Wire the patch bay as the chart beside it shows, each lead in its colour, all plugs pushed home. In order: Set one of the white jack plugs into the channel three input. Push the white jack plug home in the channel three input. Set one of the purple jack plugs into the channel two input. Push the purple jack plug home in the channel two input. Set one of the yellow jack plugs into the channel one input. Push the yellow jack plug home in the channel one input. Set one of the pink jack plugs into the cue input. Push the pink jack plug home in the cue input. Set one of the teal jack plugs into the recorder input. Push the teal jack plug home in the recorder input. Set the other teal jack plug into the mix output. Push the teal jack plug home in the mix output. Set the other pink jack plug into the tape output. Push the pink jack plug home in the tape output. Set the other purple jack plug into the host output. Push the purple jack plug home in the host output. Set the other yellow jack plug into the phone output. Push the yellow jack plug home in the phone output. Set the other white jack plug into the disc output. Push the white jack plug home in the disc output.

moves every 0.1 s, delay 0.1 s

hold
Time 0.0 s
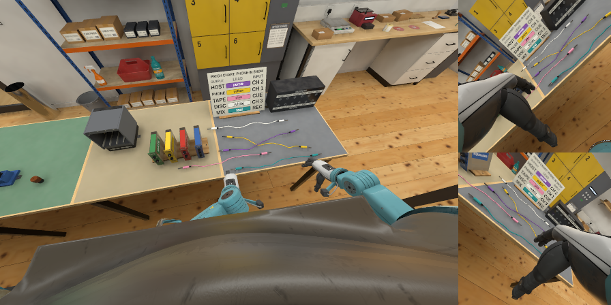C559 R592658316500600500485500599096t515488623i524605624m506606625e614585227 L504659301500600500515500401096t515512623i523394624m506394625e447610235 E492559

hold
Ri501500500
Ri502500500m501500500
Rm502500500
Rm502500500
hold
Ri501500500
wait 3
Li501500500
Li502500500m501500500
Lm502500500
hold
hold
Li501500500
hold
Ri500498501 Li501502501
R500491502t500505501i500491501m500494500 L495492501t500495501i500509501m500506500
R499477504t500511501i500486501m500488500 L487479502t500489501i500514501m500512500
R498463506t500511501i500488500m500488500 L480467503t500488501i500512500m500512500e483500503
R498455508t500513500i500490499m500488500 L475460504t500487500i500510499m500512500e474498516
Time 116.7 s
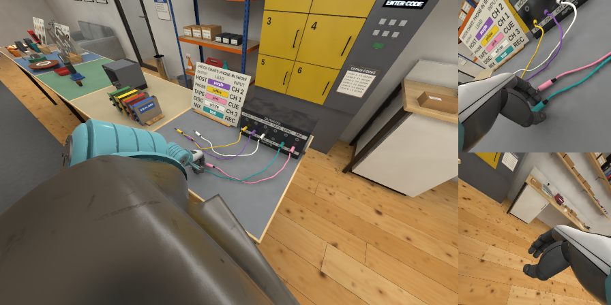C548 R639580205500600500581500558025t515527624i523566625m507567625e587537125 L466642353499600496479496402021t515471624i524435626m507435625e420597271 E555548

Lt500496500i500507500m500505500
Lt500496500i500506500m500505500
Lt500496500i500507499m500505500
Lt500499500i500503499m499501500
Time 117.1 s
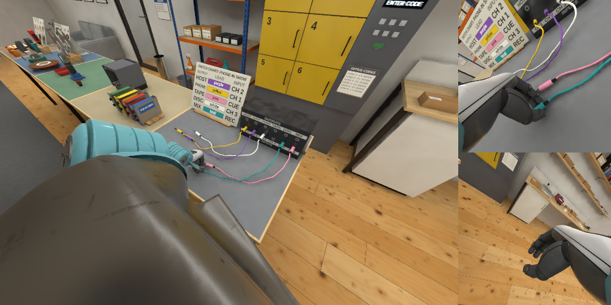C548 R639580205500600500581500558025t515527624i523566625m507567625e587537125 L466642353499600496479496402011t515467625i524441626m507441626e420597272 E555548

Lt501490497i499506498m499504498
Lt502480492i498509496m499508495
Lt503474489i497513495m499511494
L500500500
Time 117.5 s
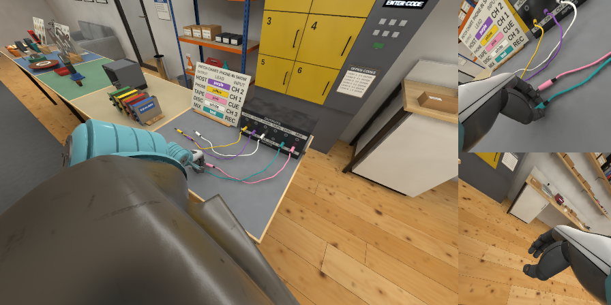C548 R639580205500600500581500558025t515527624i523566625m507567625e587537125 L466642353498600496479495402008t515465624i524443626m506442625e420597272 E555548

L500492500t503475490i497514495m499512495
L501482500500501500500
L507471500501506500500
L513466500501511500500
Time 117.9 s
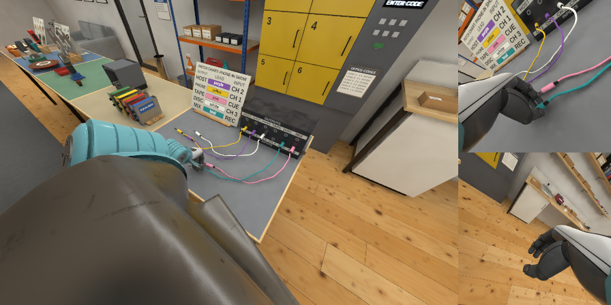C548 R639580205500600500581500558025t515527624i523566625m507567625e587537125 L467637353499600496478495403007t515465624i524443626m506442625e419596273 E555548

L523468500500515500500
L531473500500518500500
L536480500500519500500
L537486500500519500500
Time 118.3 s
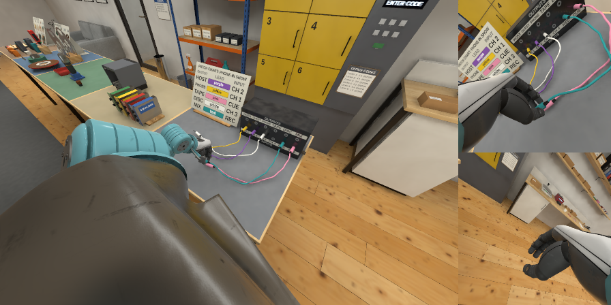C548 R639580205500600500581500558025t515527624i523566625m507567625e587537125 L477624353497600497456496410007t515465624i524443626m506442625e416593283 E555548

L536489500500520500500
L535490500500520500500
L534490500500519499500
L533490500500519499500
